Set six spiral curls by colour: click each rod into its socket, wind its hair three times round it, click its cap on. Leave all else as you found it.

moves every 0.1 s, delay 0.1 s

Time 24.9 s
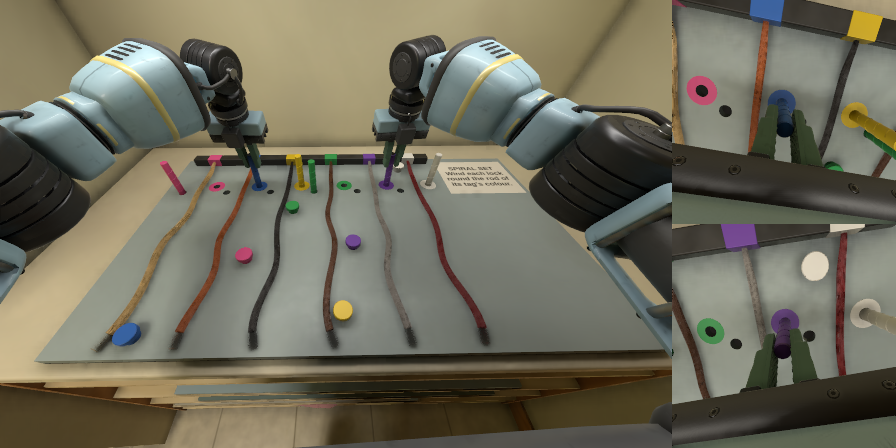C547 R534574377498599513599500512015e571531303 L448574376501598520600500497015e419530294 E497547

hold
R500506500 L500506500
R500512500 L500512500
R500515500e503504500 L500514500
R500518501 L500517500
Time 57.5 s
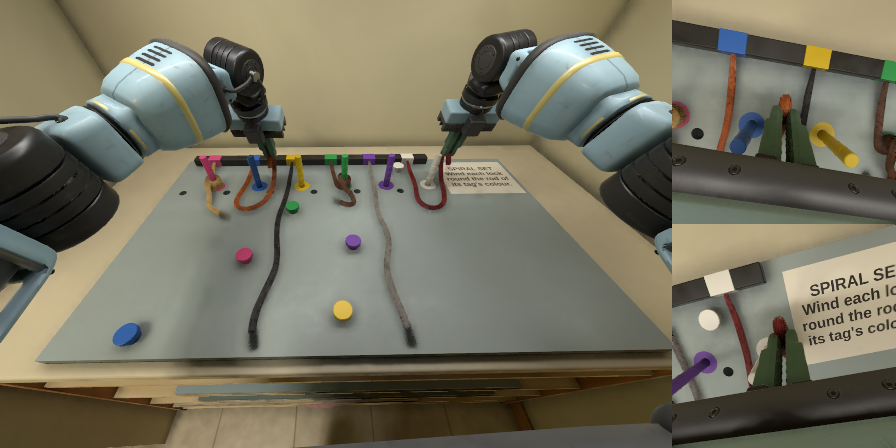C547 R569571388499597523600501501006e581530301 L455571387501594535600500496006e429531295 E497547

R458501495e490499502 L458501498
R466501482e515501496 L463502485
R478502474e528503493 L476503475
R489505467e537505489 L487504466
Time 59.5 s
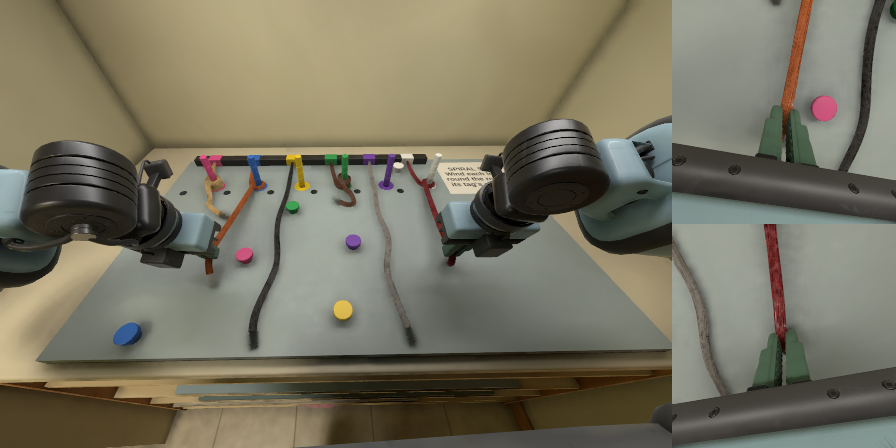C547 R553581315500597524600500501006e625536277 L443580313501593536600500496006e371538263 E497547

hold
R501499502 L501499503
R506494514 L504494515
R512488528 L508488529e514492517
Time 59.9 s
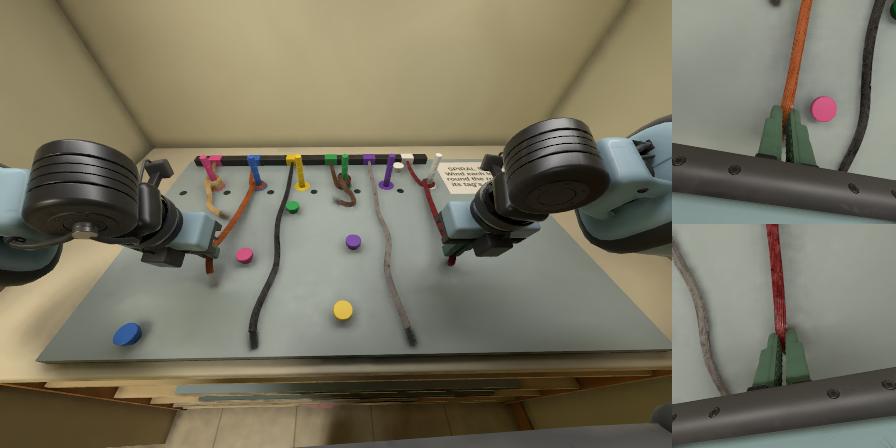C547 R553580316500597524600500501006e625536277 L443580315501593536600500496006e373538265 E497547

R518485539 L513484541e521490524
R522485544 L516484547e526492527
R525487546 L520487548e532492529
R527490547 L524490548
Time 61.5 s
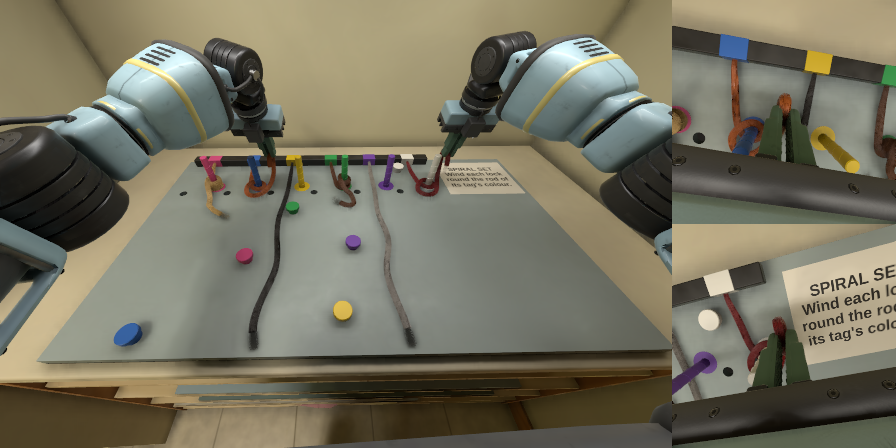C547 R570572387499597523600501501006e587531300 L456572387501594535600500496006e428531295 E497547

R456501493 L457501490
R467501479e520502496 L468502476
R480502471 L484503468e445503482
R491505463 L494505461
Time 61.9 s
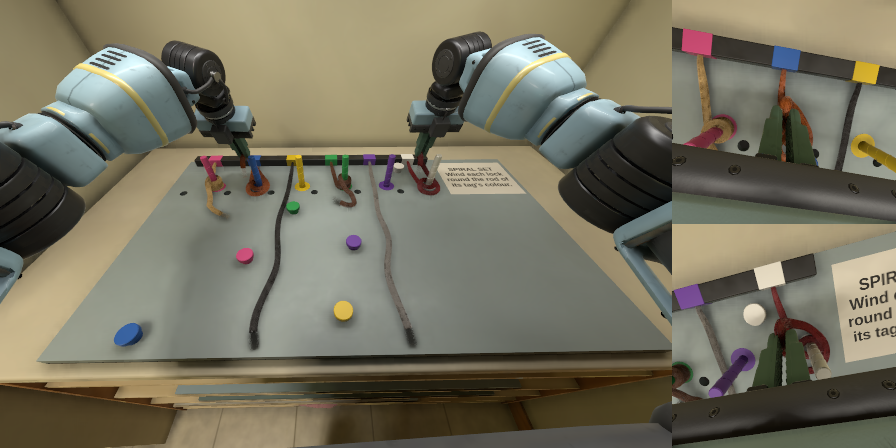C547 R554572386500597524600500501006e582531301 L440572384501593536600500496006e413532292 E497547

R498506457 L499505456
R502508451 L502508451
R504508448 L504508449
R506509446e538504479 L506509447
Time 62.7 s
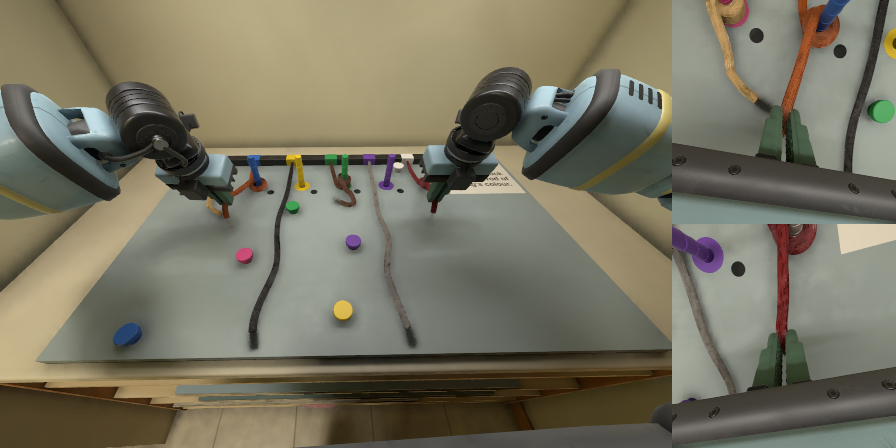C547 R554578346500597525600500501006e615535286 L441577343501593537600500496006e381535274 E497547

R510499481 L510498485
R510493504 L511493508
R513488526 L514488529
R517486539 L518485541
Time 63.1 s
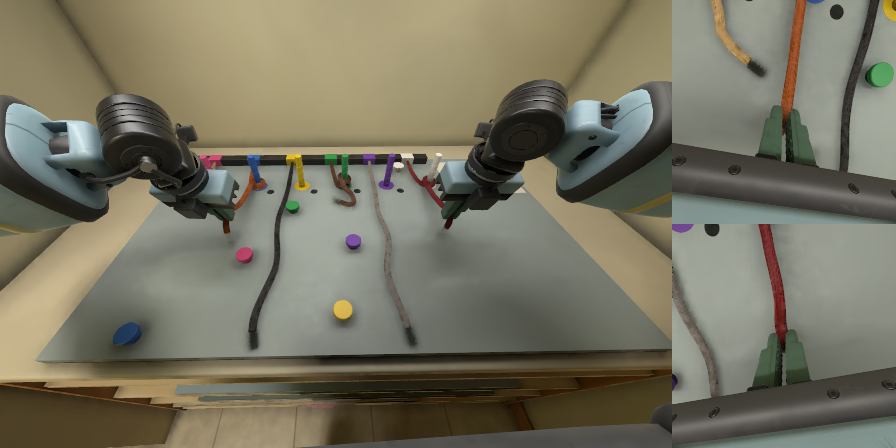C547 R559576338500597524600500501006e621535281 L446576337501593536600500496006e383534276 E497547

R525487543 L526487544
R530490544e492492506 L530490545
R528493546e487492510 L527493547
R521495549 L519495550
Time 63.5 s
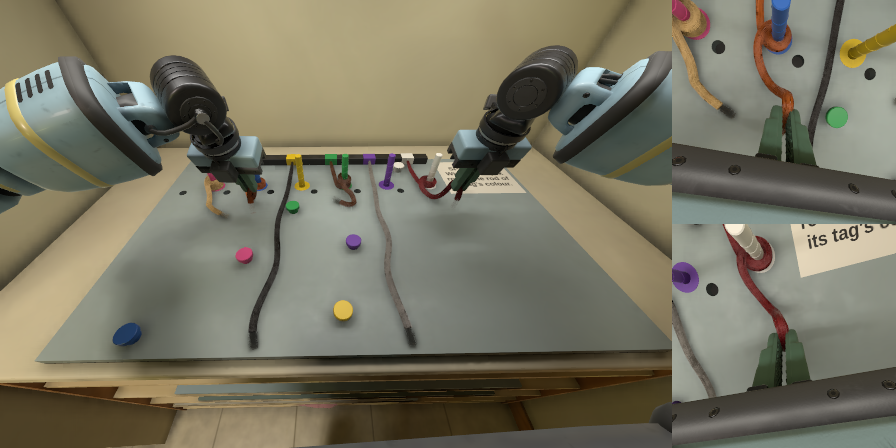C547 R569572354499597523600500501006e618534284 L455572353501594535600500496006e396533285 E497547

R512499549 L511500550
R505499548 L505499548
R499501542 L498501542
R494502537 L492501538
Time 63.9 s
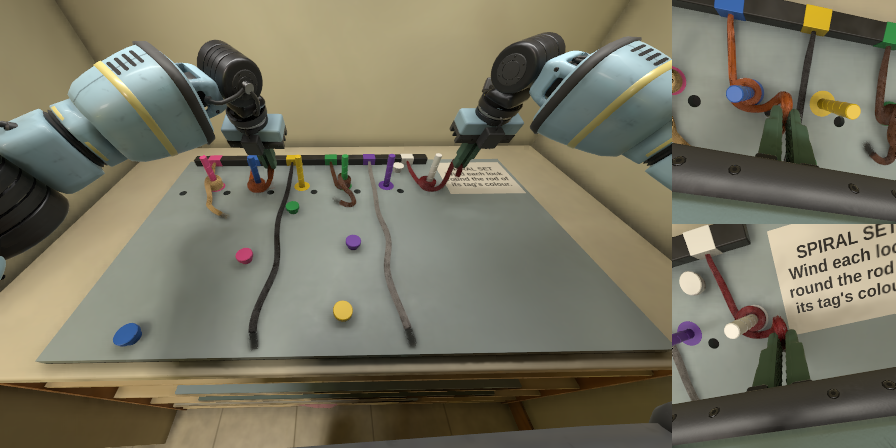C547 R575571374499597523600501501006e605532292 L461571374501594535600500496006e415531293 E497547

R484502532 L483502532
R470501527 L470501526
R459500515 L459501515
R455500498 L456501497
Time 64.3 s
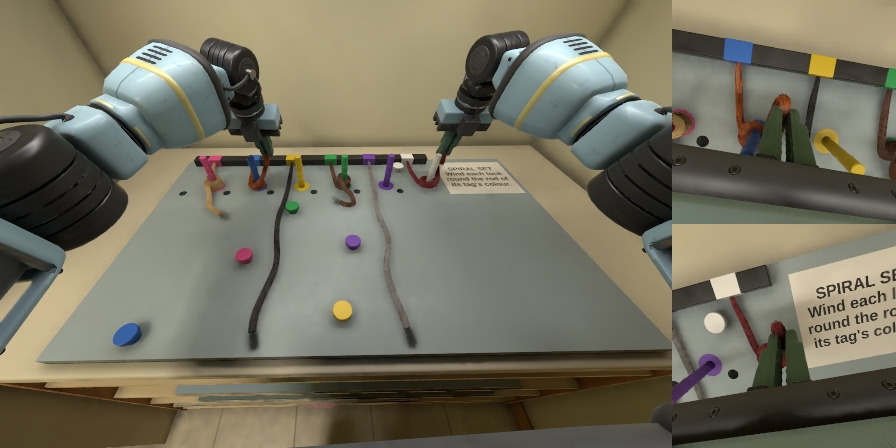C547 R568572388499597523600501501006e583531301 L454572388502594535600500496006e428531295 E497547

R462501484e511501497 L462502481
R475503473 L476503471
R487504466 L488504465
R498505460 L499504459
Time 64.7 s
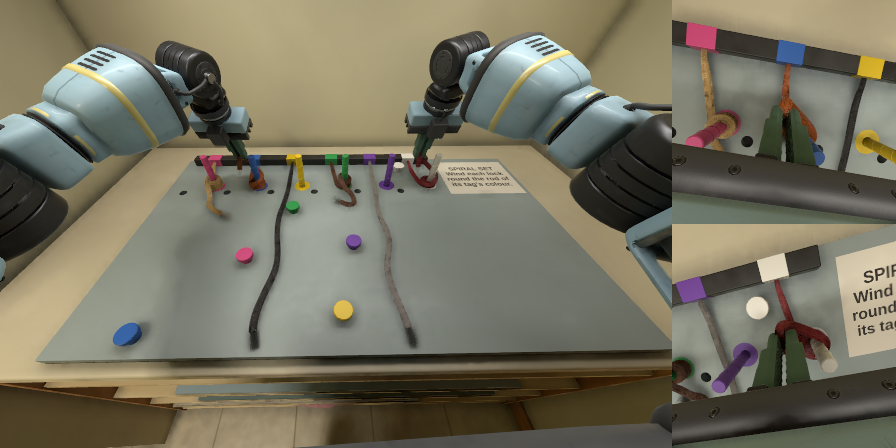C547 R552572381500597524600500501006e589531300 L438572380501593536600500496006e404533289 E497547

R507506455 L508505455
R520507454 L520506455
R531507459e548504473 L531506459
R537508468e542503473 L537508469
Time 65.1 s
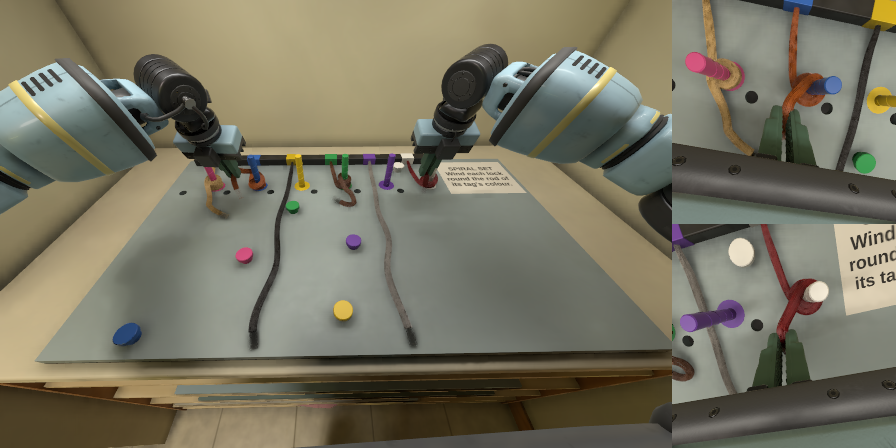C547 R555574365500597525600500501006e604534294 L441574364501593536600500496006e393534283 E497547

R537510477e535505475 L537511478e509500505
R525518485e522508483 L526517486
R511522490 L512521491
R503518493 L504518492
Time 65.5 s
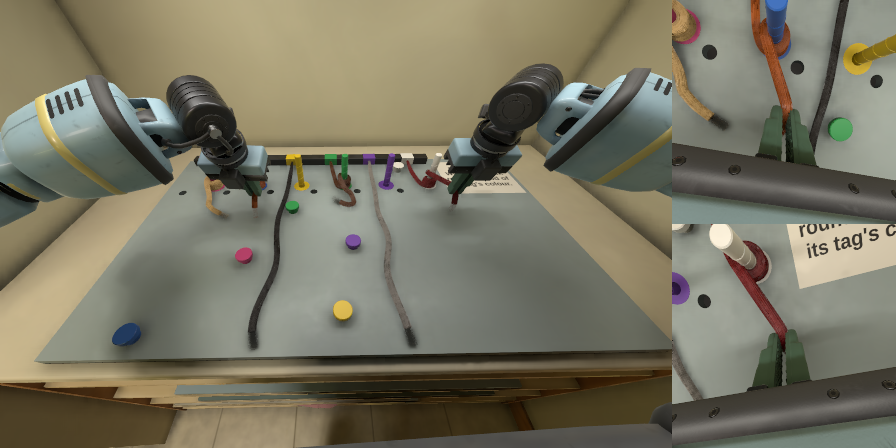C547 R569580354499597524600500501006e619537282 L455580353500593536600501497006e394536284 E497547

L503506494
hold
R502500497499500500500
hold
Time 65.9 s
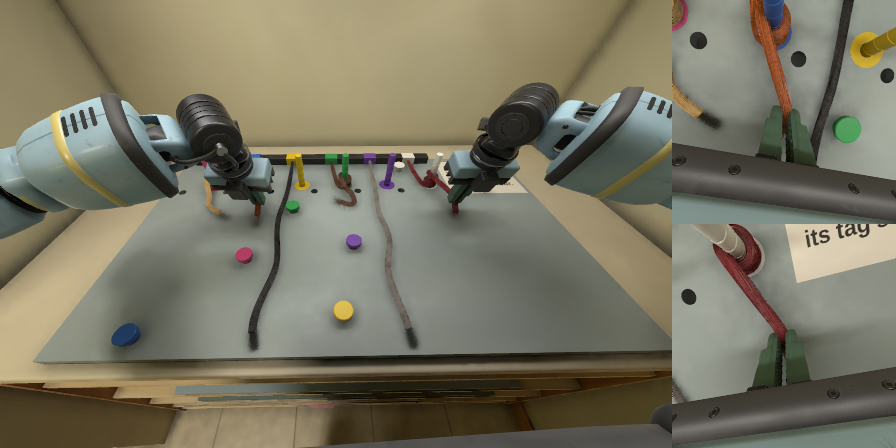C547 R569583354499597525600500501006e620538282 L455583352501593537600501497006e394537284 E497547

R501500498
hold
R500503501 L501503501
R499507505 L500507504
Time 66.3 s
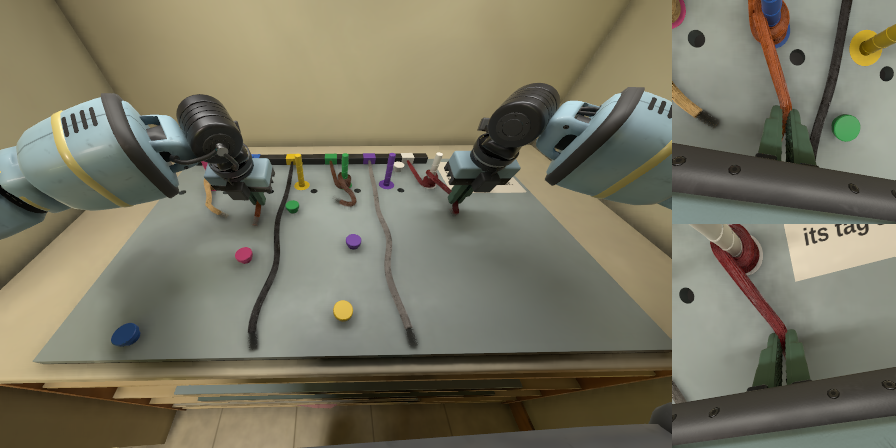C547 R570583353499597524600501501006e620538282 L455583352501593536600500496006e394537284 E497547

R498507506 L499507505
R498504504500500500520 L498504504500500500520
L499501502
hold
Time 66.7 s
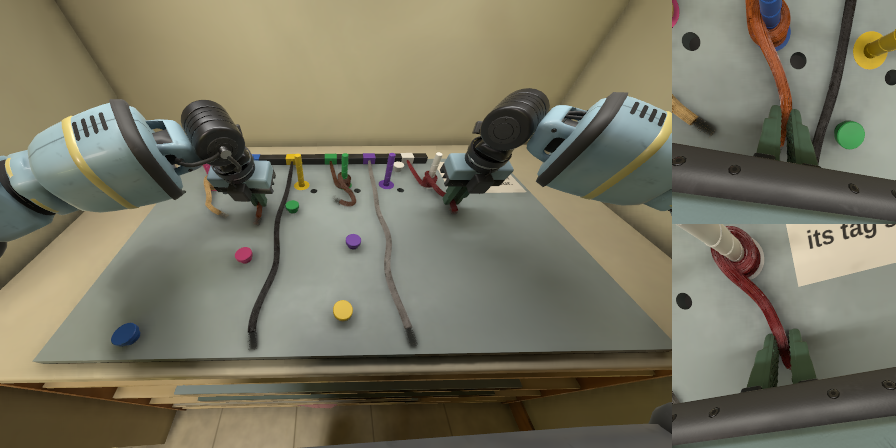C547 R569585355499597524600500501026e618539283 L455585354501593536600500496022e395538284 E497547

hold
R500499501
R500489501 L500496501
R500475501500500500505 L500491501
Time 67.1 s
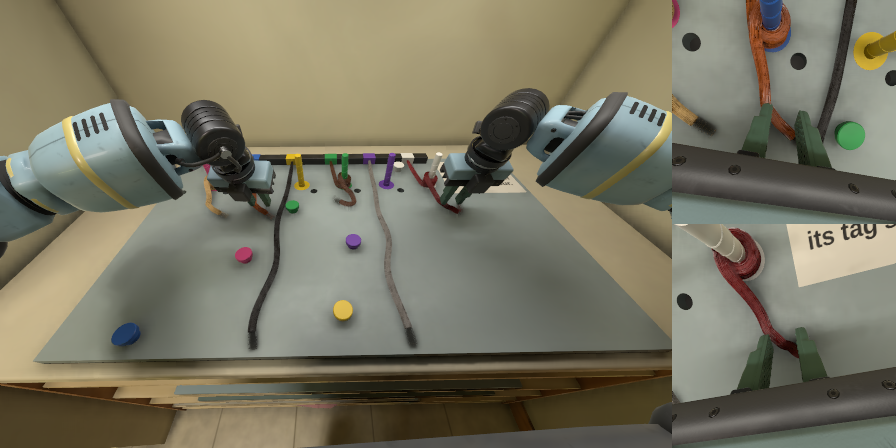C547 R569584355499597524600500501026e618538284 L455585354501593536600500496026e395538284 E497547

R497466506501500500500 L501487500
R492465512502500500508 L502486499
R486469522503499500500e480482514 L505488500500501500500
R482473530503499499507e472483518 L507491500501501500508
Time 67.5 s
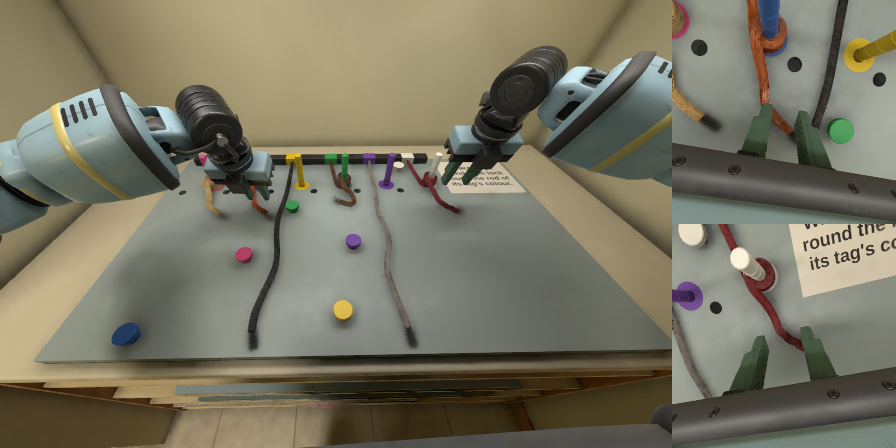C547 R567571359499597526600501501036e615534286 L456580354501593536600500496026e395536285 E497547

R479476536503500499500 L511494500502502499500
R477481537502500500504 L513497499503504499516
R478483537503500500500 L517496499504506499500
R480491533503500500503 L519498498505506500507
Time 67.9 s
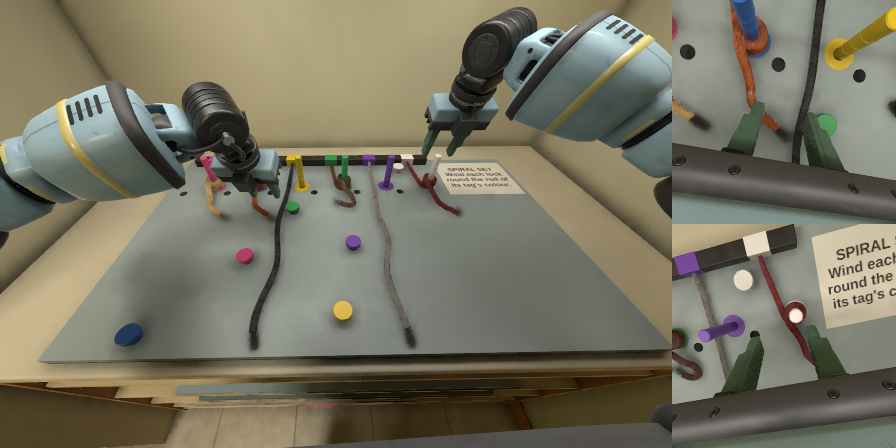C547 R556562376499596529600500502047e596528297 L462578354504592540600500490043e397536286 E497547

R482502531503500500500 L520499498505506500500
R483512529503500500500 L520500498505506499500
R485524526503500500500 L519501499504506499500
R487533522503500500500 L517502499504506499500
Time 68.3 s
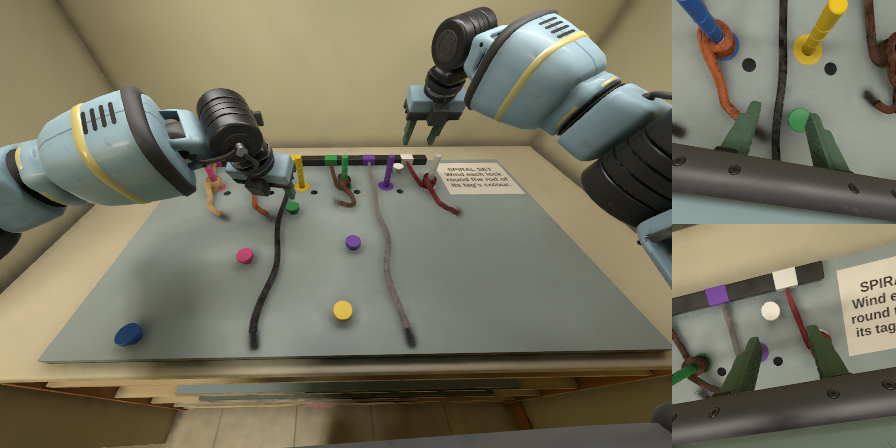C547 R549566389499595532600501502050e580530302 L470578353509589545598500482050e400536287 E497547

R490535518503500500500 L514501499503505499500
R492530514503500500500 L511501499502503500500
R495519508 L506500499502502500500
hold
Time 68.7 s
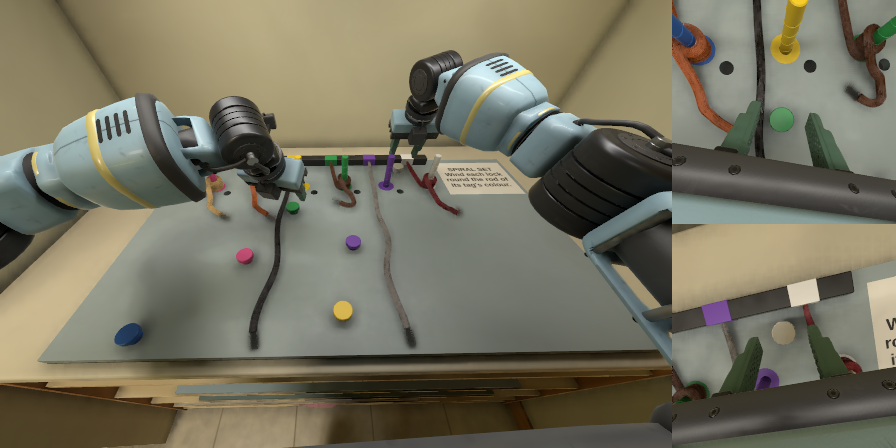C547 R545578394499594535600501502050e573535303 L475579353511587548597500476050e401537288 E497547

hold
L500500500
R500501500500500500497 L500500500500500500497
R499508500 L500507499
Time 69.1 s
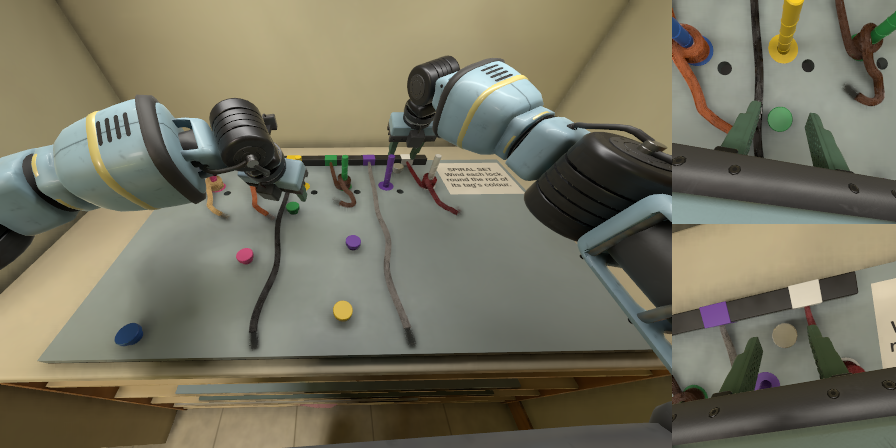C547 R545579395499593535600501502050e573536303 L475579353512587549597500476050e401537288 E497547

R498516499 L499516498
R498520499 L499520498
R500518500e504506499 L499519499
R501513500 L500512499
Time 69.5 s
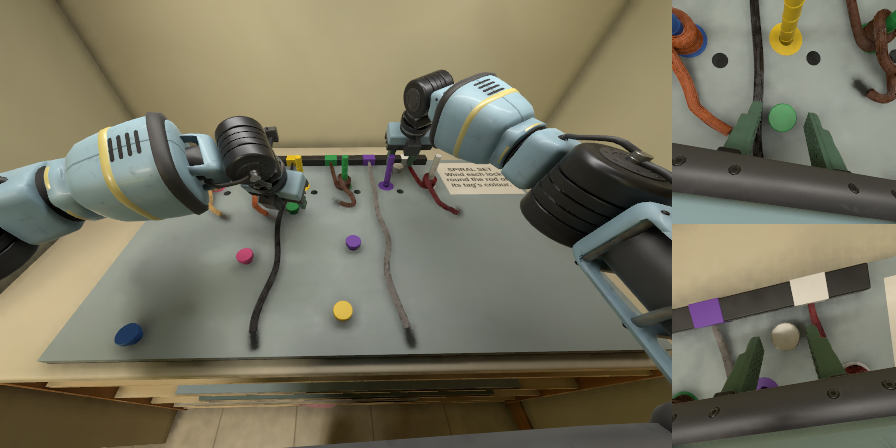C547 R545585394499594535600501502047e573539303 L475585352512587549597500476047e400540287 E497547

hold
R500500499501499500500 L500500500
R500500499501499500460 L500501500499499500460
R500500500500500500460 L500500500499499500460
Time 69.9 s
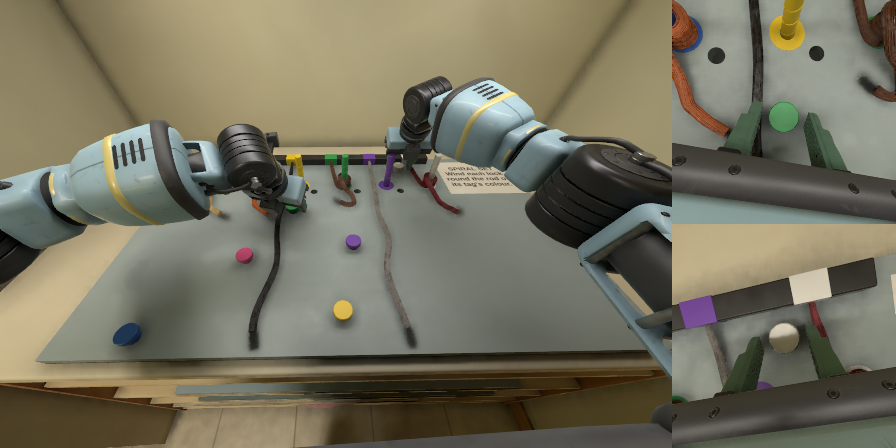C547 R545587394499593536600500503047e575539303 L475586352511587548597500476045e400541287 E497547

R499500500499500500460 L500500500500500500460
R499500500500500500468 L500500500500501499469
R500499500
R502494500 L503493502500500500500
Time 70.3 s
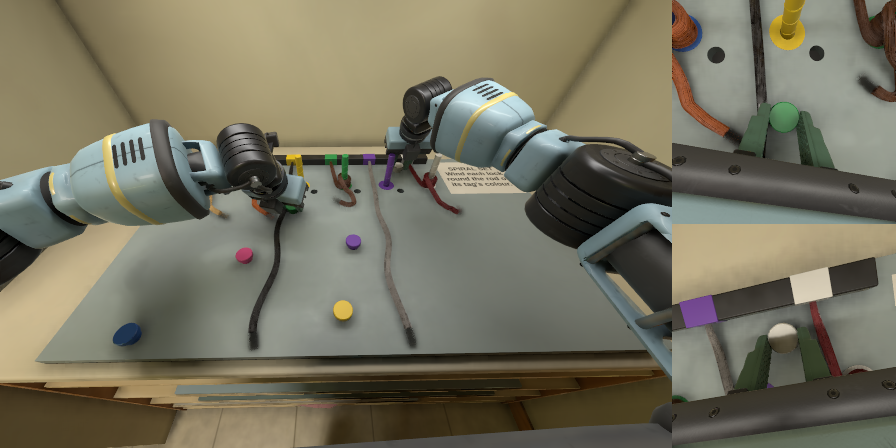C547 R545587394499593536600500503030e574539303 L475586352512587548597500476030e400541287 E497547

R503486498 L506485505
R506478494 L514477512
R511472491 L523475519
R515471488 L530475524
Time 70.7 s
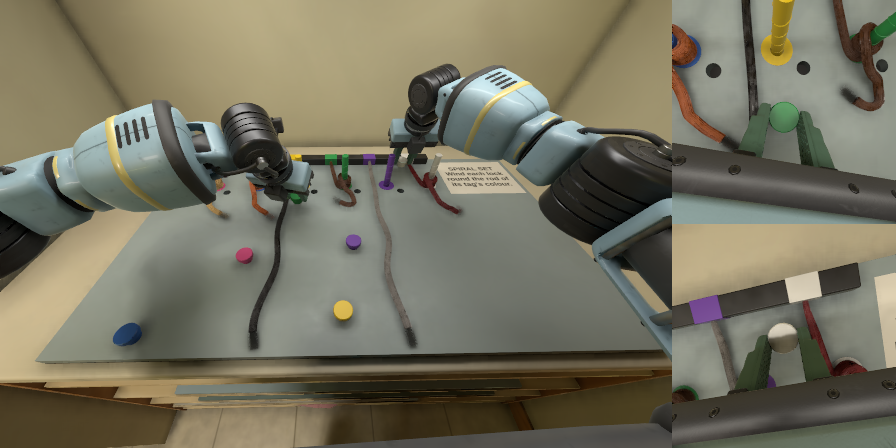C547 R547578392499593537600500503030e580535302 L480578357512587548597500476030e407537290 E497547

R517471486499500500500 L531475526
R517473485 L531475526
R518474484 L530475525
R520477483e526488490 L531476525
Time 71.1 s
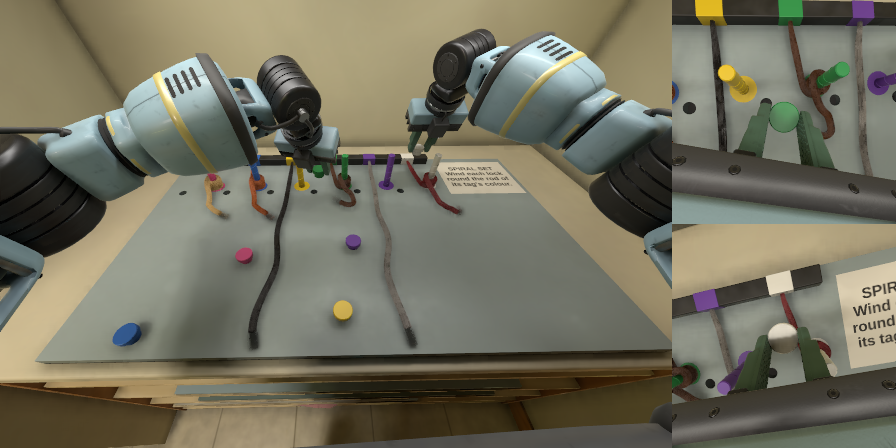C547 R554568386499593536600500503030e588531300 L492569366512587548597500476030e421533294 E497547

R521478482e526488489 L531475525
R518483484 L527479522501499500500
R514487488 L521483518
R507493493 L512489512
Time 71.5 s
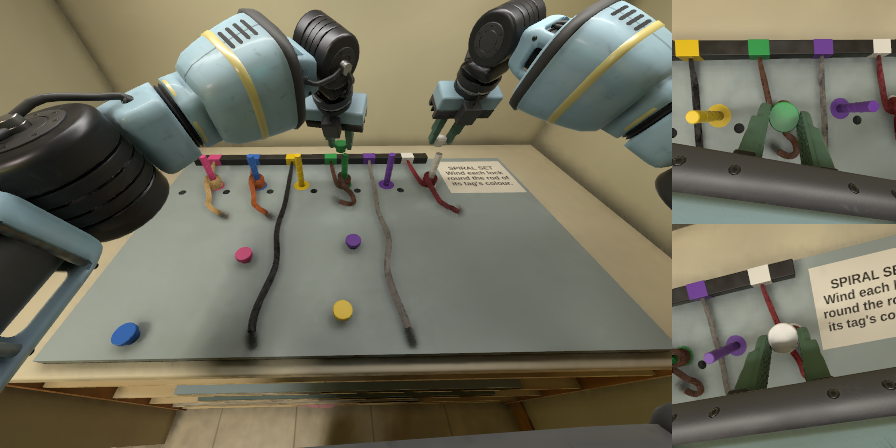C547 R562559379499593536600500503030e599527295 L504559376512587548597500476030e442527295 E497547

L504496505501500500500
hold
hold
R500506496 L498507494
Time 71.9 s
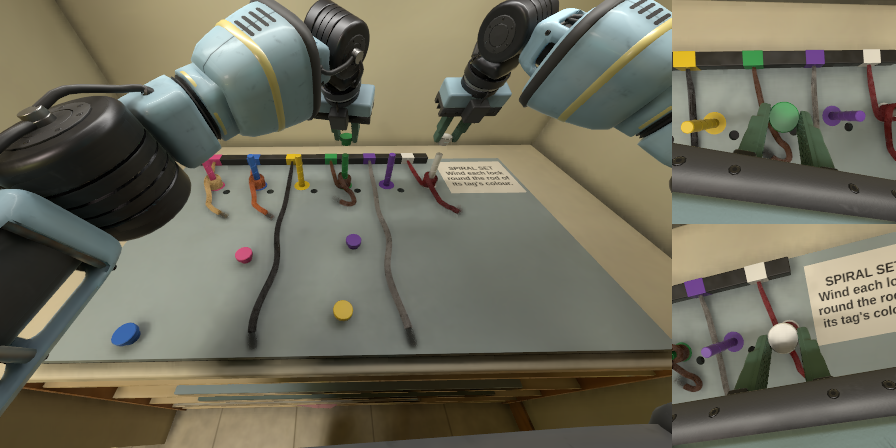C547 R563557378499593536600500503030e601526294 L506557378512587548597500476030e449525294 E497547

R500512492 L498513489
R500513495 L497514493
R500510500 L499510499
R501507503 L500506503
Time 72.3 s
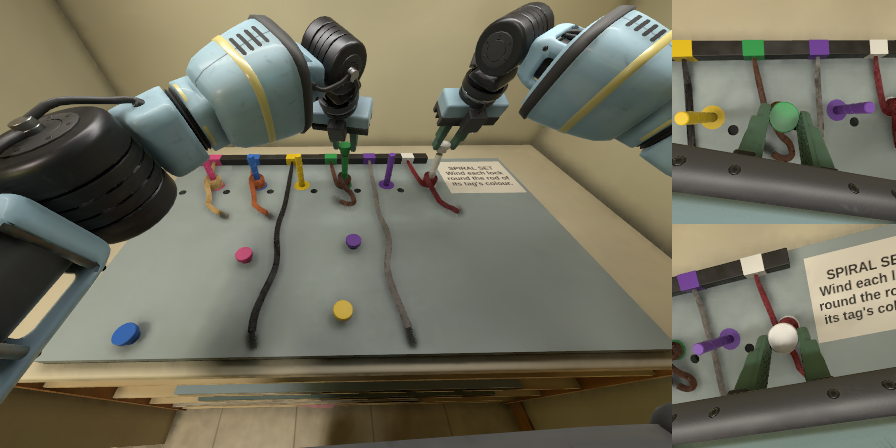C547 R563562376499593536600500503030e603529293 L506562375512587549597500477030e444528295 E497547

R500504503 L500504503
R500503502 L500504503
R500504502 L500504503
R500505501 L501505501
